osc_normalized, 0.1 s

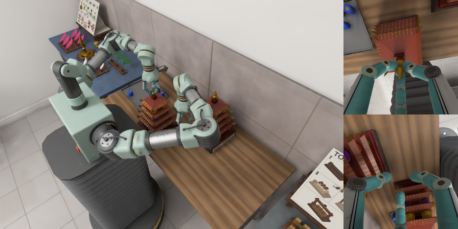R 428 -199 248, 0 0 -100, -71 70 0, 41, tips 0 -29 146, 25 14 147, -25 14 147. L 412 48 293, 1 -1 -100, 31 -95 1, 11, tips 0 12 146, 13 -7 146, -12 -7 146. Base. Camera -65 -787 1118, 39 56 -73, 78 -63 -6

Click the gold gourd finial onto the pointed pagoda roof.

[0.000, 0.000, 0.000, 0.000, 0.000, 0.000, 0.42, 0.000, 0.000, 0.000, 0.000, 0.000, 0.000, 0.000, 0.000, 0.000, 0.002, 0.001, -0.010, 0.000, 0.000, 0.000, 1.00, 0.000, 0.000, 0.000, 0.000, 0.000, 0.000, 0.000, 0.000, 0.000, 0.000, 0.000, 0.000]
